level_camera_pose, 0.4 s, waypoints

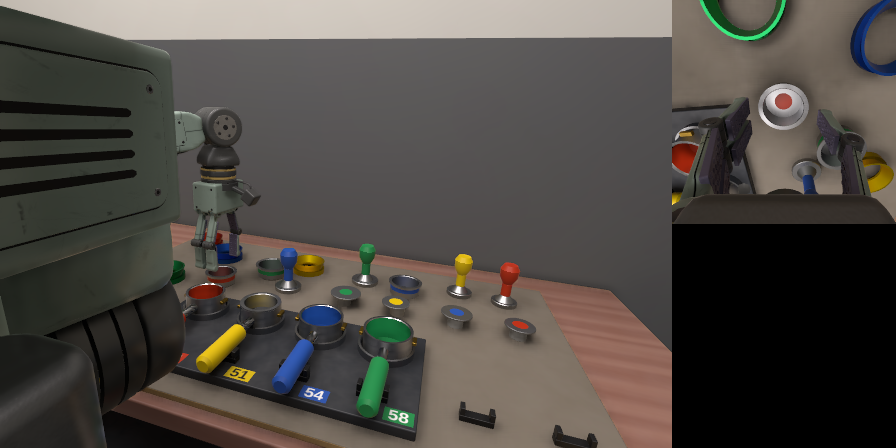R -213 265 672, 0 100 0, 37 0 93, 71. Base. Camera 336, 2 27 96, 100 -6 0
R447566418500600500537500593071 B500500500

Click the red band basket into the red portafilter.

R447572418500600500537500593071
